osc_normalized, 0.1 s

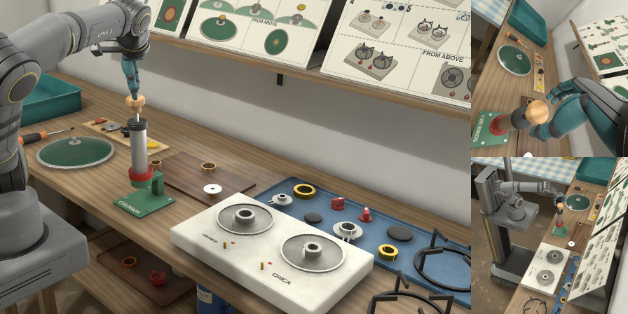R 403 31 1129, 5 -3 -100, 56 83 1, 53, tips 13 6 104, 18 72 105, 3 72 105. Base. Camera -252 -895 1499, 66 61 -43, 69 -73 2

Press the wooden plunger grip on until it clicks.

[-0.013, -0.020, -0.028, 0.000, 0.000, 0.000, -0.32, 0.000, 0.000, 0.000, 0.000, 0.000, 0.000, 0.000, 0.000, 0.000, 0.000, 0.000, 0.000]
